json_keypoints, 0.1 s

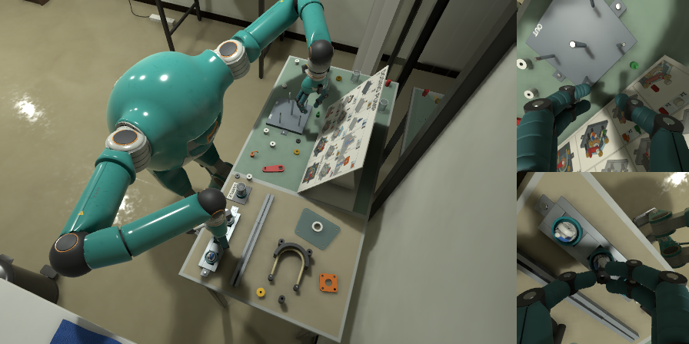R 402 -233 58, -4 0 -100, -88 47 4, 9, tips 0 -16 130, 12 10 131, -12 11 131. L 376 323 112, 0 0 -100, 55 84 0, 30, tips 0 24 145, 12 -23 147, -12 -23 147. Base. Camera 690 -416 965, -30 41 -86, 81 59 0
{"right": {"points": [407.6, -232.3, 177.4, 415.2, -239.4, 57.0, 389.4, -225.8, 58.1], "thumb": [0.0, -15.9, 129.8], "index": [11.5, 10.3, 130.8], "middle": [-11.5, 10.5, 130.6]}, "left": {"points": [376.2, 322.5, 231.8, 389.7, 343.8, 111.9, 362.4, 302.2, 111.7], "thumb": [0.0, 23.9, 145.4], "index": [11.5, -22.9, 146.9], "middle": [-11.5, -23.1, 146.9]}, "base": [0.0, 0.0, 0.000]}

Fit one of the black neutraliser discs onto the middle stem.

{"right": {"points": [407.5, -232.3, 172.6, 411.0, -237.3, 52.4, 393.4, -228.0, 53.1], "thumb": [0.0, -13.4, 129.1], "index": [11.5, 7.5, 129.0], "middle": [-11.5, 7.8, 129.0]}, "left": {"points": [376.1, 322.5, 231.8, 389.7, 343.9, 111.9, 362.3, 302.2, 111.7], "thumb": [0.0, 24.2, 145.5], "index": [11.5, -22.8, 146.9], "middle": [-11.5, -23.0, 147.0]}}
